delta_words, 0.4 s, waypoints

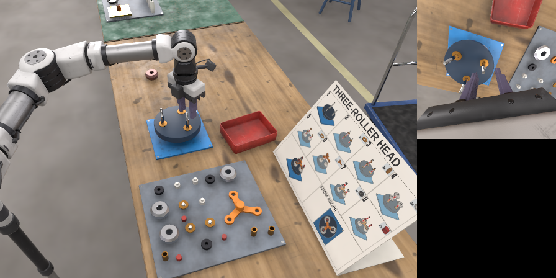R -60 707 797, 0 100 0, 72 0 -69, 37. Base. Camera 842, 0 72 69, 100 -1 0

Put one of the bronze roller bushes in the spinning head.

R right 43 up 16 near 81 close 12 B500500500
